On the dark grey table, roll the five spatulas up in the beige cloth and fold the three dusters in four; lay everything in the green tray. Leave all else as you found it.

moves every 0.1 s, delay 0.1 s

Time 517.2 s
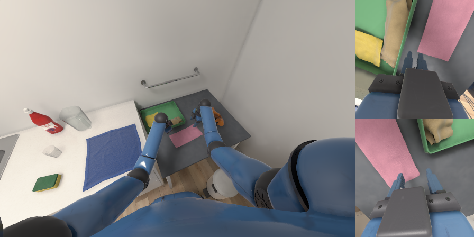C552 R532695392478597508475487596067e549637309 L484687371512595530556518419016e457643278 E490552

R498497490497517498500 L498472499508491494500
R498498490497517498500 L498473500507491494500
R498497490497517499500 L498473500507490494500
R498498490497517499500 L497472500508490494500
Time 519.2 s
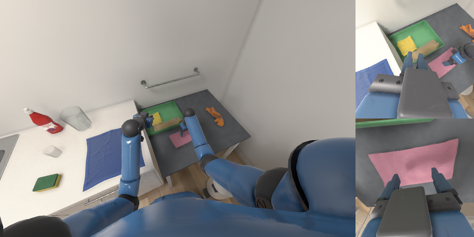C552 R518700371500600500587500549086e541645294 L458639365509562578597512479016e448652257 E490552

R500511500 L473476492510487493500
R500510500 L474477492510487493500
R500508500 L479482493508490494500
R500506500 L484487495505493496500
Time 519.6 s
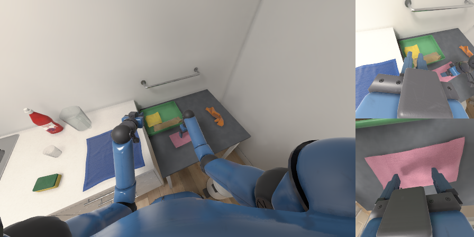C552 R518705371499600500588501548086e540644295 L446629361500549587600503498016e446653251 E490552

R500503500 L492493498503496498500
hold
L500500500
hold
R500500499
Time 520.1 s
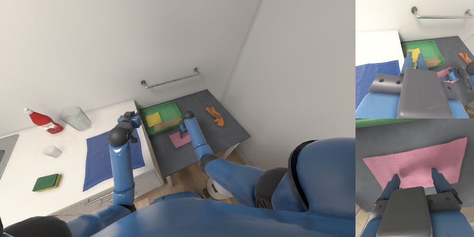C552 R518706371499600500587501548086e540644294 L443627360497546589600500504016e446654249 E490552

R501505499500500499500
R503509499
R502507500
hold
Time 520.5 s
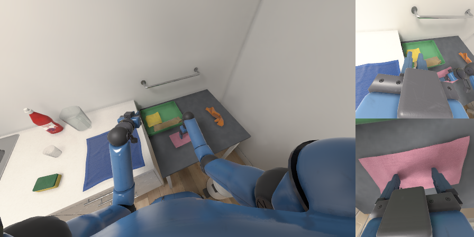C552 R519708371500600500587500549086e540645294 L443627360497546589600500503016e446654249 E490552

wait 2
R500500499
R500501499
R500502500
hold
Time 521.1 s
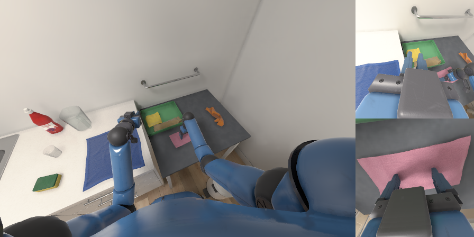C552 R519709371500600500587500548086e541645294 L443627360497546589600500503016e446654249 E490552

R500501500
R500501500
R500501500
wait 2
R500502500500501500497
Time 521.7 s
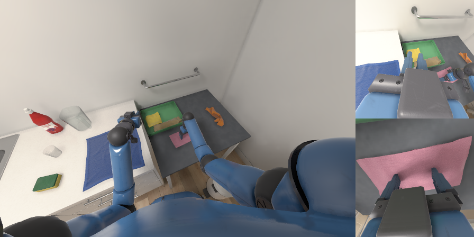C552 R518710371500600500587500549086e540645295 L443627360497546589600500503016e446654249 E490552

hold
hold
R500502500500500500509
R500503500500500500497
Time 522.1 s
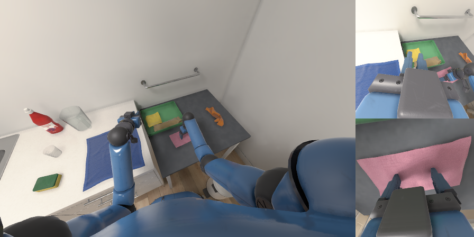C552 R518710371500600500588500548083e540644295 L443627360497546589600500503016e446654249 E490552

hold
hold
hold
R501502499500500499497
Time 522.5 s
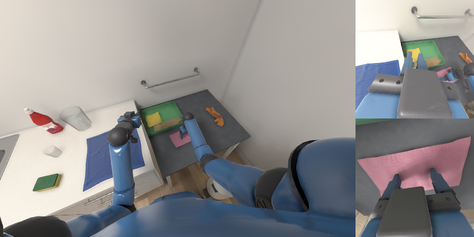C552 R518710372500600500588500548080e540644295 L443627360497546589600500503016e446654249 E490552

hold
R500503499500500500497
hold
R501503500500499500497
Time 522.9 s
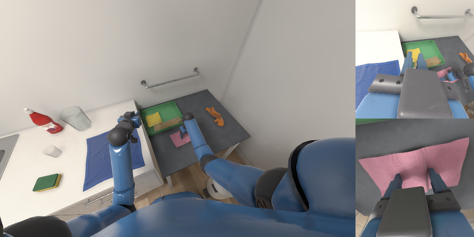C552 R518710371500600500588500548074e540645295 L443627360497546589600500503016e446654249 E490552

hold
R501503500500500499497
hold
R500503499500500500497
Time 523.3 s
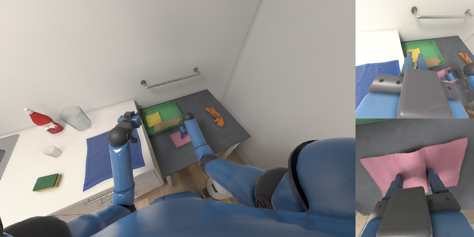C552 R518710372500600501588500548068e540644295 L443627360497546589600500503016e446654249 E490552

hold
R501503499500500500497
hold
R501503499499500499497
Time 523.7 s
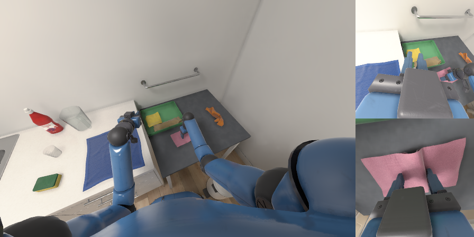C552 R518710372500600501588500548063e540645295 L443627360497546589600500503016e446654249 E490552

hold
R500503500500500500497
hold
R501503499500500500497
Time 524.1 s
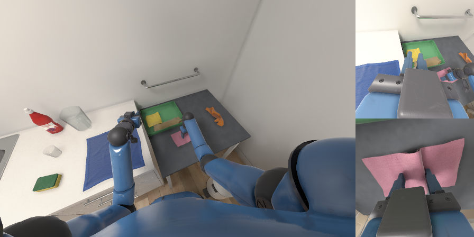C552 R518710372500600500588500548057e540644295 L443627360497546589600500503016e446654249 E490552

hold
R500503499500500500497
hold
R501503499500500500497
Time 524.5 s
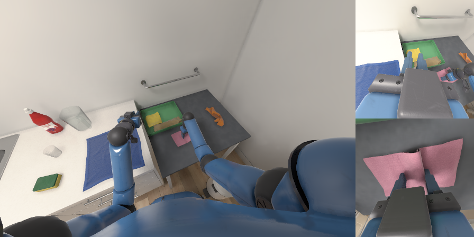C552 R518710371500600500588500548051e541645295 L443627360497546589600500503016e446654249 E490552

hold
R500503500499500499497
hold
R501503499500500500497
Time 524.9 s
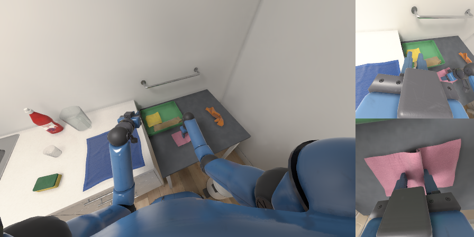C552 R518710372500600500588500548045e540644295 L443627360497546589600500503016e446654250 E490552

hold
R501504499500500500497
hold
R500503499500500500497
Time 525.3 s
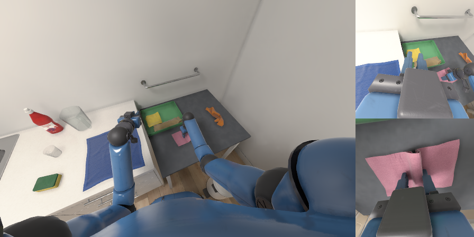C552 R518710372500600500588500548040e541644295 L443627360497546589600500503016e446654249 E490552

hold
R501504500500500500497
hold
R500504499499500499497
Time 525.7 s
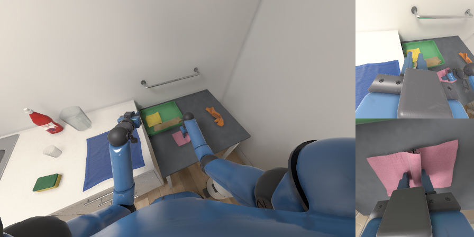C552 R518710372500600501588500548034e540645295 L443627360497546589600500503016e446654249 E490552

hold
R501503499500500500497
hold
R501504499500500500497
